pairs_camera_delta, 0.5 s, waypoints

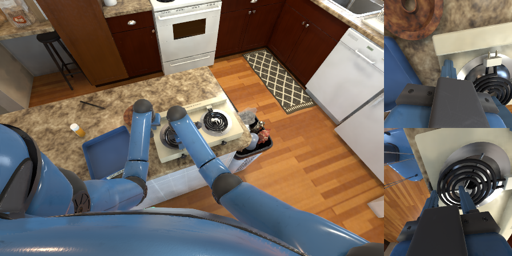R -59 68 850, 0 52 85, -33 -80 49, 52. L -199 -7 915, 0 33 94, 100 0 0, 0. Base. Camera 866, 0 -52 -85

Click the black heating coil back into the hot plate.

R: position x=-1 y=+2 z=+6 grip=-10 | L: position x=+0 y=+0 z=+1 | base forward=+0 left=+0 turn_left=+0.0
